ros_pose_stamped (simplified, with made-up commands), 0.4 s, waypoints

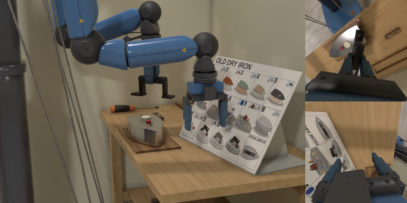R 420 -300 912, 0 1 -100, -100 0 0, 94. L 349 16 993, 0 0 -100, 71 71 0, 27. Base. Camera -77 -1615 1296, 25 94 -22, 97 -26 -3
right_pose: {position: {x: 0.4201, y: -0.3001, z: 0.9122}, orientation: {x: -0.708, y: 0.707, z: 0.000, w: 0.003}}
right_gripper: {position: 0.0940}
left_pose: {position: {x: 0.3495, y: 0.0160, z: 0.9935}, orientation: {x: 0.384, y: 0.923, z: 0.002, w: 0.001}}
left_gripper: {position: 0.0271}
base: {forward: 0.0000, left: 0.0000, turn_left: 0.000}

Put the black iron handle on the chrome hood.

right_pose: {position: {x: 0.4209, y: -0.3008, z: 0.9113}, orientation: {x: -0.708, y: 0.707, z: -0.003, w: 0.001}}
left_pose: {position: {x: 0.3346, y: -0.0007, z: 0.9935}, orientation: {x: 0.524, y: 0.852, z: 0.000, w: -0.002}}
left_gripper: {position: 0.0000}
base: {forward: 0.0006, left: 0.0003, turn_left: 0.001}
